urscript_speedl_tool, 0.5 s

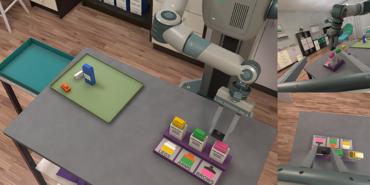R 287 1054 641, -28 88 -39, -81 0 59, 46. L 563 995 658, -95 7 -30, -29 12 95, 128. Base. Camera 1243, -1 78 62, 100 1 0

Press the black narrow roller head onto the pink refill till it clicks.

speedl(in_tool([-0.008, -0.023, 0.018, 0.00, 0.00, 0.00]), a=5) # right
rq_move(182) # right
speedl(in_tool([0.000, 0.000, 0.000, 0.00, 0.00, 0.00]), a=5) # left
rq_move(0) # left
set_base([0.000, 0.000, 0.000])
